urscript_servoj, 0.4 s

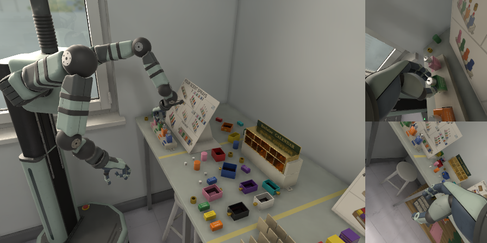R joints 119 10 -30 128 -58 18 -76, 384 -239 100, 0 -1 -100, 74 68 -1, 48, tips 13 9 105, 20 69 105, 6 70 105, -8 33 55. L joints 109 3 13 85 50 -48 119, 428 288 81, 0 1 -100, 82 -57 0, 27, tips 13 -20 104, 20 -60 105, 5 -59 105, -8 -34 55. Torso joints 813. Base. Camera 710 -904 708, -11 88 -46, 99 14 2
servoj([2.0811, 0.1666, -0.5284, 2.2288, -1.0042, 0.3109, -1.3296]) # right
rq_move(103) # right
set_thumb([0.013, 0.009, 0.105]) # right
set_index([0.020, 0.069, 0.105]) # right
set_middle([0.006, 0.070, 0.105]) # right
set_ring([-0.008, 0.033, 0.055]) # right
servoj([1.9055, 0.0583, 0.2263, 1.4787, 0.8802, -0.8462, 2.0707]) # left
rq_move(171) # left
set_thumb([0.013, -0.020, 0.104]) # left
set_index([0.020, -0.060, 0.105]) # left
set_middle([0.005, -0.059, 0.105]) # left
set_ring([-0.008, -0.034, 0.055]) # left
set_torso([0.813])
set_base([0.000, 0.000, 0.0000])

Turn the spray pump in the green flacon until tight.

rq_move(102) # right
set_index([0.020, 0.068, 0.105]) # right
set_ring([-0.008, 0.034, 0.055]) # right
servoj([1.8882, 0.0900, 0.2427, 1.4306, 0.8990, -0.9077, 2.1276]) # left
rq_move(170) # left
set_thumb([0.012, -0.021, 0.104]) # left
set_ring([-0.008, -0.034, 0.054]) # left
set_base([0.000, 0.000, 0.0001])
